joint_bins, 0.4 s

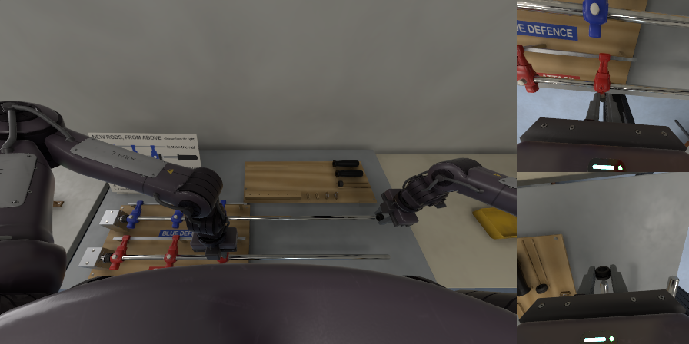R joints 94 87 -123 105 -61 -7 16, 347 -448 81, 0 0 -100, -100 -1 0, 26. L joints 90 34 -115 136 -70 -7 10, 218 110 136, -19 0 -98, 1 -100 0, 10. Torso joints 819. Base. Head 0 56. Camera 125 -2 710, 56 0 -83, 0 -100 0

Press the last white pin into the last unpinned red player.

128 128 128 128 128 128 128 38 125 130 124 125 130 124 122 0 128 128 128 128 128 128
